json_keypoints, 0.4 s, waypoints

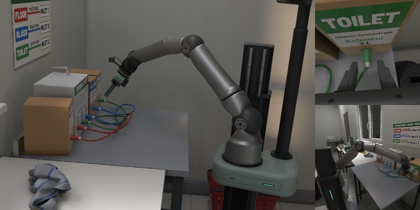R -182 -702 91, 13 -56 -82, -97 -24 1, 34. Base. Camera 1587 113 615, -91 -29 -28, -31 95 6
{"arm": {"points": [-198.5, -634.9, 188.9, -156.0, -695.8, 90.8, -208.7, -708.9, 91.1]}, "base": [0.0, 0.0, 0.000]}

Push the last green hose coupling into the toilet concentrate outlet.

{"arm": {"points": [-214.2, -576.6, 252.6, -153.8, -632.3, 154.2, -241.2, -654.8, 154.7]}, "base": [0.1, -0.1, 0.000]}
